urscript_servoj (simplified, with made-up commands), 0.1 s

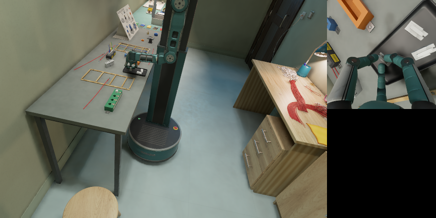R joints 81 -7 94 -68 -78 -91, -40 -307 834, -44 -16 -88, 83 31 -47, 17, tips 0 -18 152, 13 8 152, -15 9 153. Torso joints 765. Base. Camera 1385 130 1620, -78 -5 -62, -20 97 16
servoj([1.4105, -0.1287, 1.6345, -1.1900, -1.3611, -1.5866])
rq_move(225)
set_thumb([0.000, -0.018, 0.152])
set_index([0.013, 0.008, 0.152])
set_middle([-0.015, 0.009, 0.153])
set_torso([0.765])
set_base([0.000, 0.000, 0.0000])

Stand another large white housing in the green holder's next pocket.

servoj([1.4109, -0.1319, 1.6495, -1.1874, -1.3655, -1.5980])
rq_move(203)
set_thumb([0.000, -0.023, 0.152])
set_index([0.021, 0.013, 0.153])
set_middle([-0.019, 0.011, 0.153])
set_base([0.000, 0.000, -0.0001])
